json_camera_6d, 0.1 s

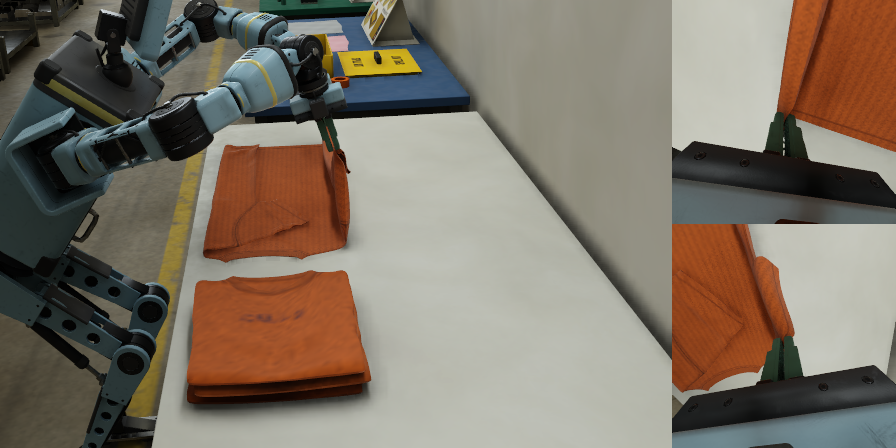R -7 -170 1807, 31 86 41, 95 -30 -9, 4. L -35 -279 2321, 31 86 40, -95 30 9, 4. Base. Camera 1584, -3 -91 -41
{"right": {"position": [-0.007, -0.170, 1.807], "rotation": [-0.048, -0.418, 0.907, 0.950, -0.300, -0.088], "gripper": 0.004}, "left": {"position": [-0.035, -0.279, 2.321], "rotation": [0.040, 0.405, -0.914, -0.950, 0.299, 0.091], "gripper": 0.004}, "base": [0.000, 0.000, 0.000]}

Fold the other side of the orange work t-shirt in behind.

{"right": {"position": [0.006, -0.169, 1.801], "rotation": [-0.048, -0.410, 0.911, 0.947, -0.308, -0.089], "gripper": 0.006}, "left": {"position": [-0.022, -0.277, 2.315], "rotation": [0.040, 0.405, -0.914, -0.948, 0.304, 0.093], "gripper": 0.000}, "base": [-0.012, 0.007, 0.002]}
